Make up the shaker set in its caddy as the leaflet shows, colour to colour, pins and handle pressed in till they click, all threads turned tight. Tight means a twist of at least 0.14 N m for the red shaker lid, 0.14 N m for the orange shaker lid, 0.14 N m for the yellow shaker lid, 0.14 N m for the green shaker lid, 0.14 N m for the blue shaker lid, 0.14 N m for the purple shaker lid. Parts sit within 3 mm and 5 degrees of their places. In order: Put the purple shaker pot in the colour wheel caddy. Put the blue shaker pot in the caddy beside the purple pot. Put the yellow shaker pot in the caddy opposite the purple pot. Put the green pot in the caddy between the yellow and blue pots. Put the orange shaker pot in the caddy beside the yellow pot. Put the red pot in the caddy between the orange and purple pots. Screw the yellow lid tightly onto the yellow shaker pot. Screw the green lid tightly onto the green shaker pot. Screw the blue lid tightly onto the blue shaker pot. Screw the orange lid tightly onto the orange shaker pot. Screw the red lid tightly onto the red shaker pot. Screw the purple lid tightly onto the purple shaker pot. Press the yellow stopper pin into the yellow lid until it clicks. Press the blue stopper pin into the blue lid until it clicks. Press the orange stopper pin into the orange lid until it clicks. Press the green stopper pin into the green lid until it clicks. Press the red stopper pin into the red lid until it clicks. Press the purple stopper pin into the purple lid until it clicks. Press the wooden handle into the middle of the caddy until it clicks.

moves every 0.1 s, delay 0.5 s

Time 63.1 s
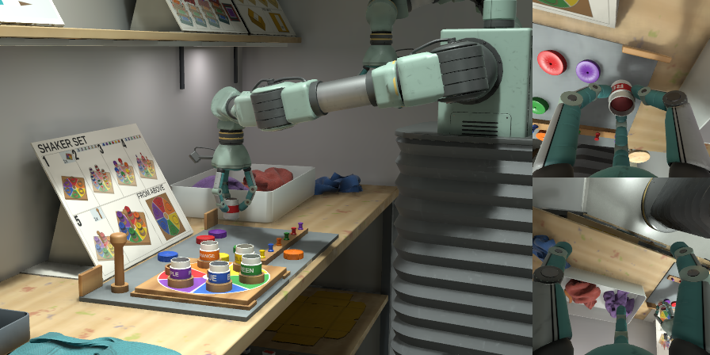C509 R577535774500600500451500413142t500418647i571541647m429541647e645457778 L480592710500600500461499592032t500524646i520488646m479488646e507528644

L486494426
L486494426e506496440
L486494426e509497443
L486495426
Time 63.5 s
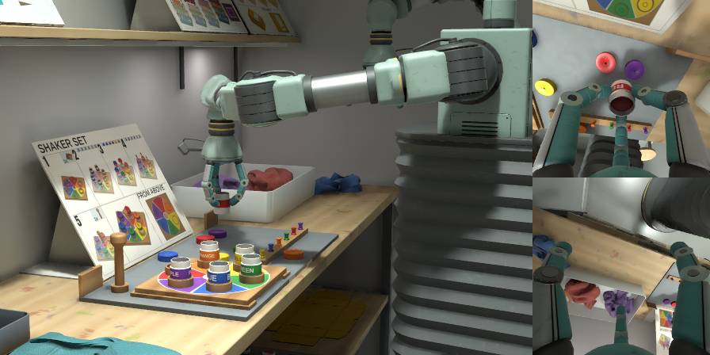C509 R577535773500600500451500413142t500418647i571541647m429541647e645457778 L476585687500600501461499592032t500524646i520488646m479488646e500524620

L486495426i484511492
L486497426
L486499426
L487504430499500500500
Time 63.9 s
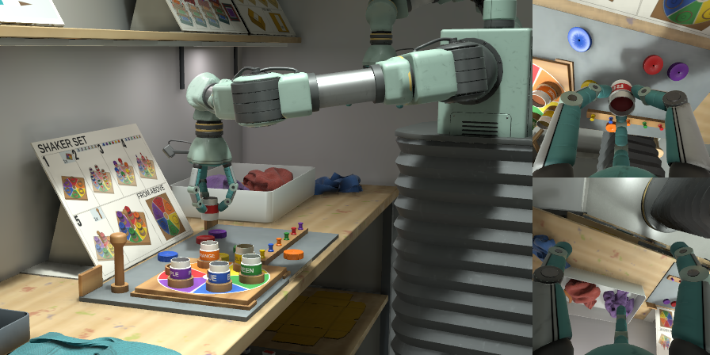C509 R577535773500600500451500413142t500418647i571541647m429541647e645457778 L470584662500600501461499592032t500524646i520488646m479488646e500522597

L488510437
L491516450
L494520465
L497518480
